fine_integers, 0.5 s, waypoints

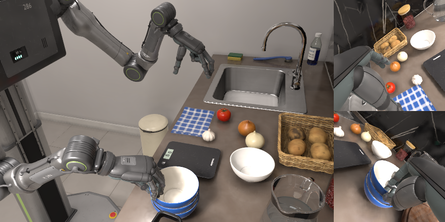R 656 -202 112, 22 13 -97, 84 48 26, 0, tips 18 49 147, 25 64 149, 6 64 148, -15 70 144, -33 61 130. L 660 259 287, 0 0 -100, -100 0 0, 114, tips 18 13 147, 28 -124 148, 8 -124 149, -12 -48 79, -26 -46 71. Camera 933 -717 736, -32 79 -52, 94 34 -6
65567,-20156,11230,15013,25879,3381,0,1808,4864,14747,2541,6408,14925,554,6388,14849,-1496,7031,14427,-3293,6114,13025,65957,25923,28742,22199,-22209,-25,11420,1788,1295,14690,2814,-12398,14847,760,-12445,14911,-1203,-4789,7852,-2557,-4599,7125

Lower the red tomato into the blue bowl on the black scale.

65565,-20171,12597,14581,25187,4892,0,2292,8495,12850,2367,4227,13944,564,5390,14392,-1481,6670,14318,-3273,6144,13021,66788,26815,27597,22243,-22158,-25,10780,1789,634,14793,2813,-11458,14908,760,-11782,14910,-1210,-4796,7852,-2526,-4599,7103
